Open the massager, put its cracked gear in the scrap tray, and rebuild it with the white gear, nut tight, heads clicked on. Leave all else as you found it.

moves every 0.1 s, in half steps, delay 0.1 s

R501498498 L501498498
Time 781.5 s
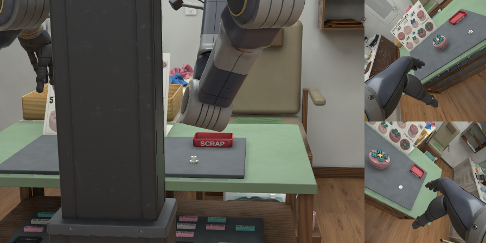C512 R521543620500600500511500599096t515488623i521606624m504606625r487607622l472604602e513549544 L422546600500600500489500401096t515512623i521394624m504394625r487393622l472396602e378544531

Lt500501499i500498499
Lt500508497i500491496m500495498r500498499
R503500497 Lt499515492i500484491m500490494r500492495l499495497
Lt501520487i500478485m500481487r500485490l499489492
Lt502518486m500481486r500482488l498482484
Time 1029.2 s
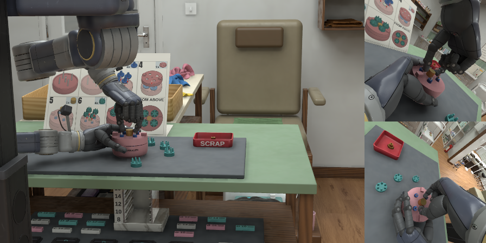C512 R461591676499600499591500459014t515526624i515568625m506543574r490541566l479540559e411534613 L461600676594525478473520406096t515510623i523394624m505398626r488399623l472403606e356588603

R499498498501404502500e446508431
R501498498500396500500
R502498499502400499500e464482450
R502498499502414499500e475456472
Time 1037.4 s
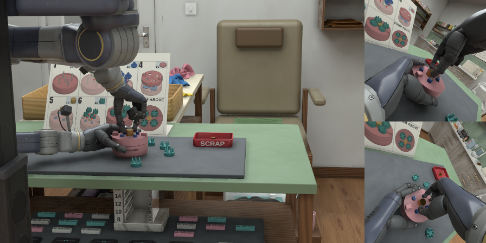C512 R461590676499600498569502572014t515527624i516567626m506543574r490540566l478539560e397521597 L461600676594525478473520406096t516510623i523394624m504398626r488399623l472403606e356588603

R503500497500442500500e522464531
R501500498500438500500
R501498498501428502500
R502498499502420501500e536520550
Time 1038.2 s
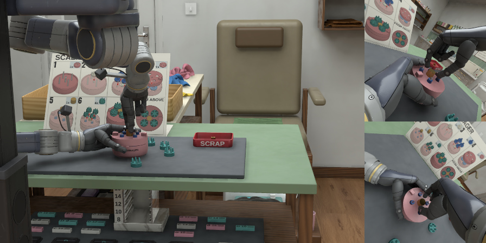C512 R461590676500600499465501594014t515527624i516567626m506543574r490540566l478539560e411518616 L461600676594525478473520406096t515510623i523394624m505398626r488399623l472403606e356588603

R501500496499390502500
R501500496499390502500e578526546
R503502495499392502500
R503500497498394501500e567524528
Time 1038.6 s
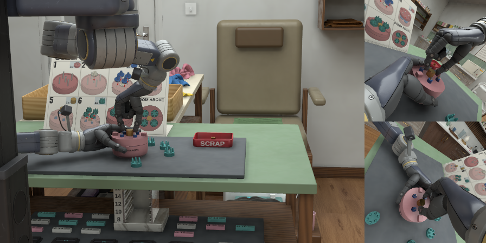C512 R461590676500600499408500538014t515527624i516567626m506543574r490540566l478539560e427524627 L461600676594525479473520406096t515510623i523394624m505398626r488399623l472403606e356588603

R501504496498412501500
R499508496501444502500
R499508498501472502500
R501504498
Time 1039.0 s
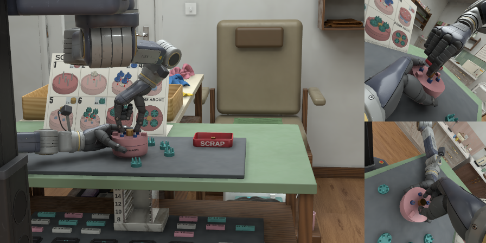C512 R461591676499600499403499476014t515527624i516567626m506543574r490540566l478539560e438528631 L461600676594525478473520406096t515510623i523394624m505398626r488399623l472403606e356588603

hold
R499500498500500500500i499499500
Rt500504501i500495500
hold
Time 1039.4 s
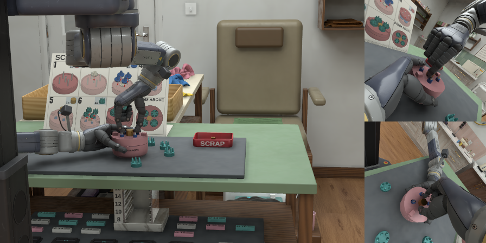C512 R461591676499600499404499471014t515527624i515567626m506543574r490540566l478539560e439529632 L461600676594525478473520406096t515510623i523394624m505398626r488399623l472403606e356588603

Rt500504500i500494500
Rt500506500i500494500
Rt500504499i500496499
Rt500508498i501493498m500500498r500500498l501500498
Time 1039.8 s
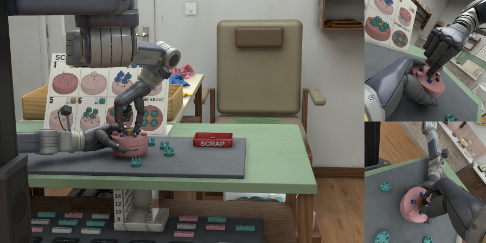C512 R461591676499600499404499471008t515530625i515562626m506543574r490540566l478539560e439529632 L461600676594525478473520406096t515510623i523394624m505398626r488399623l472403606e356588603

Rt501512496i502489496m500500497r500500497
Rt501513496l501500497
R500498500500528500500t501514496i502487496m500500497r500500497l501500497
R500498500499570498500m500500497r500500497e468482491
R500498500499594498500m500500497l500500498
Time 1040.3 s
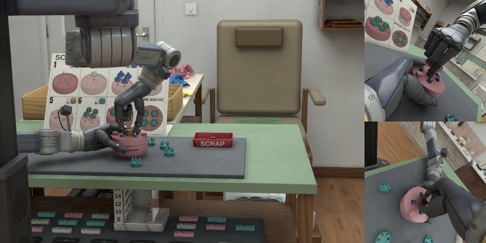C512 R461591676499600498402499479006t515531624i516562626m506544572r490540563l479539557e438529631 L461600676594525478473520406096t516510623i523394624m505398626r488399623l472403606e356588603

R501498498499602498500t502514496i502486495m500500497r500500497l500500498e443472477
R502498499501602498500m500500497l500500498
R500498500501602498500m500500497r500501497l500501498e432472462
R502498499499602498500m500500497l500501498
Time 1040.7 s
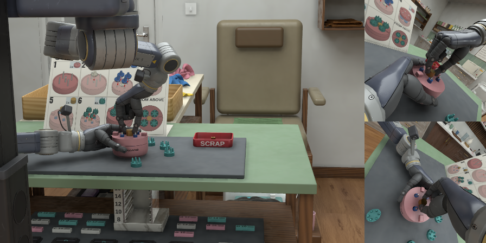C512 R461592676499600499414500552006t514531624i516561625m506544568r490540559l479539554e425523626 L461600676594525478473520406096t516510623i523394624m505398626r488399623l472403606e356588604

R501498498499602498500e427478444
R501498498499602498500m500500497r500501498l500501498
R501498498499602498500t504513496i502488496m500501498e434474432
R501498498499592498500t504514496i502486496m500501498l500501499
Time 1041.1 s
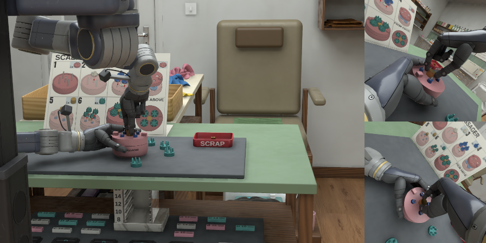C512 R461592676499600498475501597006t513531624i516561625m506544565r490541557l479540552e410518614 L461600676594525478473520406096t516510623i523394624m505398626r488399623l472403606e356588603

R501498498499574498500r499502499e468464457
R501498498499564496500l500501500e486458473
R502498499499558496500
R500498500499554498500
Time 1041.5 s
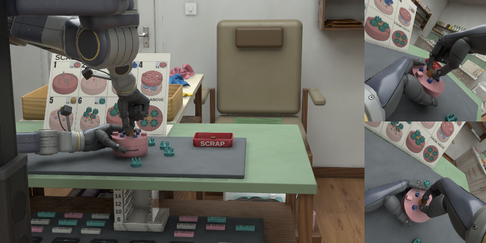C512 R461592676498600498535502594006t515532624i516563626m506545563r490543556l478542551e402510604 L461600676594525478473520406096t515510623i523394624m505398626r488399623l472403606e356588603

R500498500499552498500t503512497i502486496
R500498500499552498500t502508498i501490497e477576473
R499498498500558500500t502506499i500493498m500500501r500500501e484610475
R501498498500570500500i500492498m500500502r500499502l501499501e502624487
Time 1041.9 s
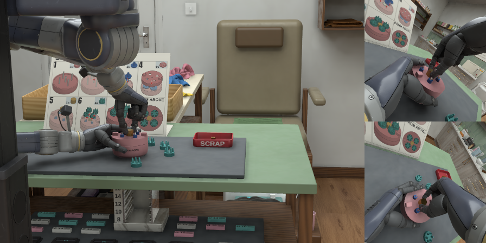C512 R461592676499600499569501572007t515532625i516562626m506545563r490543556l478542551e398517599 L461600676594525478473520406096t515510623i523394624m505398626r488399623l472403606e356588603

R501500498500580500500t503507498i501491497l501499502
R501500498498590501500t503508498i502490497
R501500498498600501500t503510497i502488496l501500500
R501500498499604498500t502511497i502487496m500500499r500501499l500500499
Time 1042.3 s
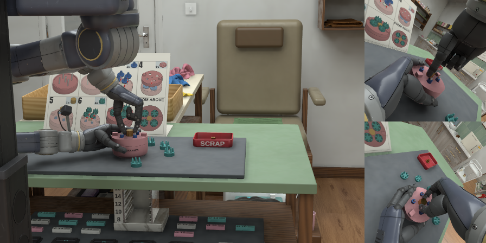C512 R461591676499600499598501522007t515532625i515563626m506545564r490542558l479541553e400535600 L461600676594525478473520406096t515510623i523394624m505398626r488399623l472403606e356588603

R501498498499600498500t502510497i501489496e564486583
R501498498500568500500t501504499i501496499
R501498498501528502500t500499500i500501500m500500501r500499501l500500501
Rt500498500i500503500
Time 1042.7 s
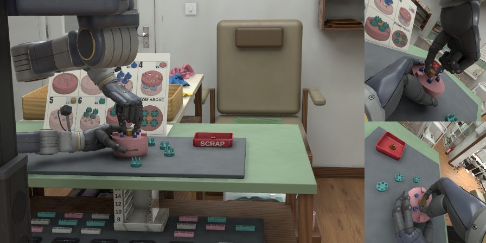C512 R461592676501600499590499456007t515531625i516562625m506545564r490543557l478541552e411535614 L461600676594525478473520406096t516510623i523394624m505398626r488400623l472403606e356588603

Rt500497500i499504500
R499500498t501496500i500504500
Rt500497500m500500502r500500502l500500502
Ri500502500m500501504r500499505
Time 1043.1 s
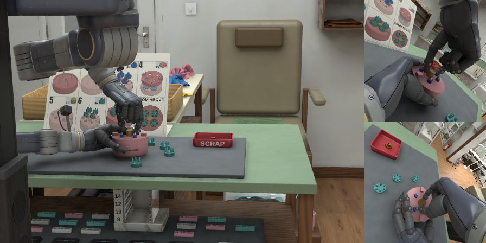C512 R461591676500600499589500454013t515528625i515566626m507545565r490542558l478541553e412534614 L461600676594525478473520406096t515510623i523394624m505398626r488399623l472403606e356588603

Rm500499506r500500504l501498503
Ri499500500m500498505r500500503l501498503
Rm500499503r500500502l500500503
Rm500500502r500500502l500500503
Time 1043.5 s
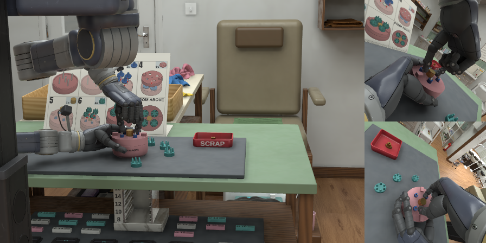C512 R461591676499600499589500454015t515526625i516568626m507544570r490541562l479539556e412534614 L461600676594525478473520406096t515510623i523394624m505398626r488399623l472403606e356588603

Rm500500502r500500502
Rm500500502
R501494498500488500500m500500502r500499501l501500501
R501490498498474501500r500499501
R502492499500444500500e466506462 Lr500503500
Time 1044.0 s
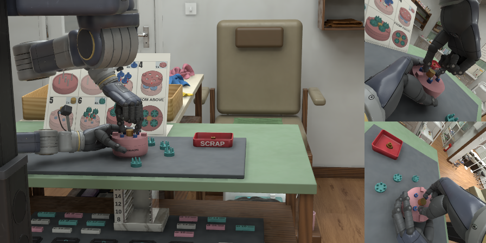C512 R461591676499600499590500457014t515526625i515568626m507543573r490541565l478539559e411534613 L461600676594525478473520406096t515510623i523394624m505398626r488399623l472403606e356588603

R500498500501412502500e448506436
R499498496501396502500
R501496498502394501500e458484442
R502498499502406499500e471458465
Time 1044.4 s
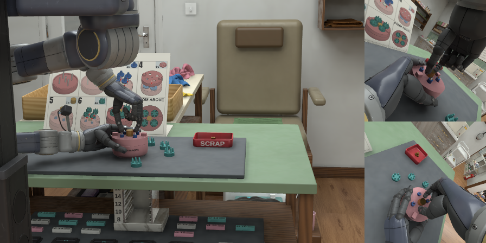C512 R461590676498600498599502514015t515526625i515568626m507543574r490540566l479540559e401535601 L461600676594525478473520406096t515510623i523394624m505398626r488399623l472403606e356588603

R502500499502422499500
R501500498502430501500
R501498498502434501500e503430516
R503500497502438499500
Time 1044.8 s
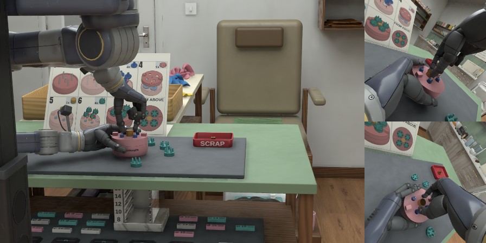C512 R461590676499600498571502570014t515527625i515568626m507543574r490540566l479540559e397525597 L461600676594525478473520406096t515510623i523394624m505398626r488399623l472403606e356588603

R503500497500440500500
R503500497500436500500
R502498499501426502500e527512542
R502498499502418501500e539516553
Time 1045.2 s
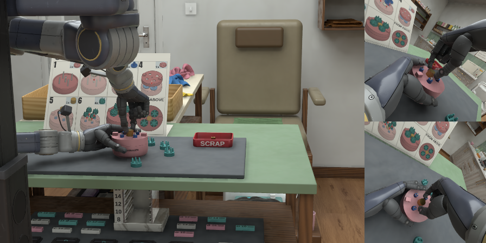C512 R461590676499600497532503595014t515526625i515568626m507543574r490540566l479540559e400517602 L461600676594525478473520406096t515510623i523394624m505398626r488399623l472403606e356588603

R502500499502408501500
R502500499501398502500e567518572
R502500499501394502500
R501500498501392504500e582520565
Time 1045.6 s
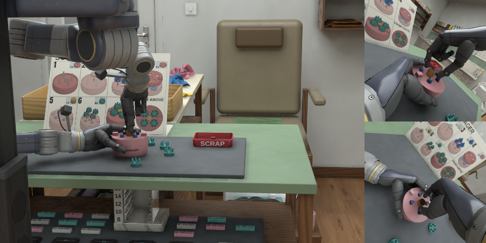C512 R461590676500600498465502594014t515526625i515568626m507543574r490540566l479540559e411521615 L461600676594525478473520406096t515510623i523394624m505398626r488399623l472403606e356588603

R501500496499390502500
R501500496499392502500e581524547
R501502496499392502500
R501502498499392502500e572520531
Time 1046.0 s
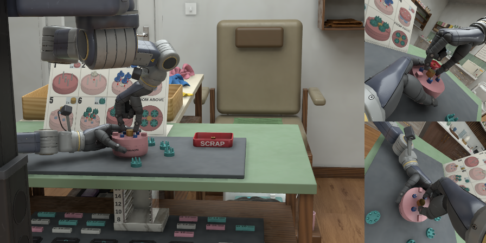C512 R461590676500600499408500538014t515526625i515568626m507543574r490540566l479540559e427526627 L461600676594525478473520406096t515510623i523394624m505398626r488399623l472403606e356588603

R501504496499412502500e554504521
R501510498501444502500
R499510498500472500500e519500507
hold
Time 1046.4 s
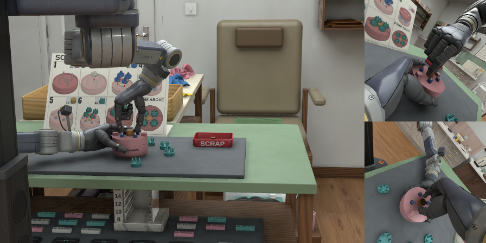C512 R461591676499600499403499475014t515526625i515568626m507543574r490540566l479540559e438529631 L461600676594525478473520406096t515510623i523394624m505398626r488399623l472403606e356588603

hold
Rt500502500i500498500
Rt500506500i501494500
Ri501493500
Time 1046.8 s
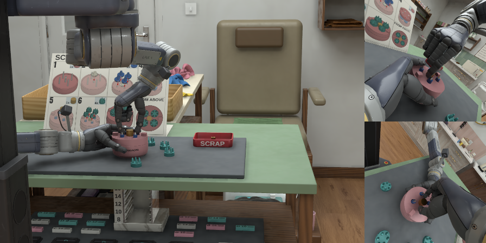C512 R461592676500600498404499471013t515527625i515567626m507543574r490540566l479540559e439529632 L461600676594525478473520406096t515510623i523394624m505398626r488399623l472403606e356588603

Rt500506500i501493500
Rt500502499i500497499 Lt499488502m499512500r501504501
Rt501517494i502483494m500500499r500500499l500500499
Rt503531487i505470486m500500497r500500497l500500497
Rt504538481i507463480
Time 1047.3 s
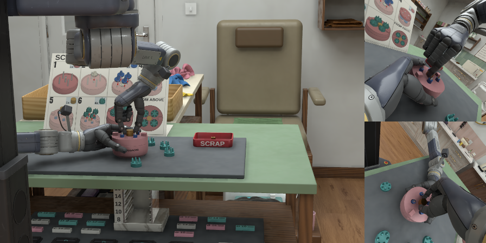C512 R461592676500600498404499471007t515531625i515562626m507544574r490540566l479540559e439528632 L461600676594525478473520406096t516510623i523394624m504398626r488399623l472403606e356588603

Rm500500497r500500497
R500498500500524500500t504537481i507464480m500500497r500500497l501501498
R500498500500562500500t504537482m500500497l501501498
R500498500501586498500m500500497r500500497l501501498e453480483
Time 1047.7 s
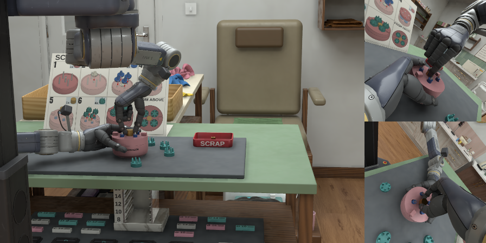C512 R461592676499600498402499478004t515533624i516561625m507544570r490540562l479540556e438528631 L461600676594525478473520406096t516510623i523394624m504398626r488399623l472403606e356588603

R500498500501594498500m500500497r500500497l500500498
R500498500499594498500e444478475
R502500499499592498500m500500497r500501497l500500498e443472471 Lt496489501
R502498499499592498500
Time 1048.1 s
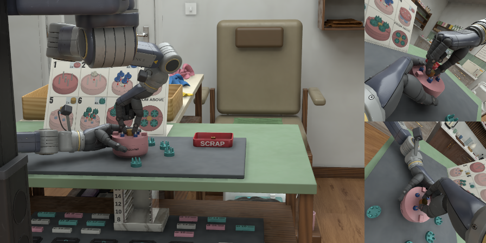C512 R461592676499600498411500545004t514533624i516561625m507544566r490540559l479540553e427524627 L461600676594525478473520406096t517509623i523393624m504398626r488399623l472403606e356588604

R502498499499592498500e436480452
R502500499499594498500t507537482m500501498r499501499l500501499 Lt495490501m500514501
R501500498499594496500e431480437
R501498498499592496500
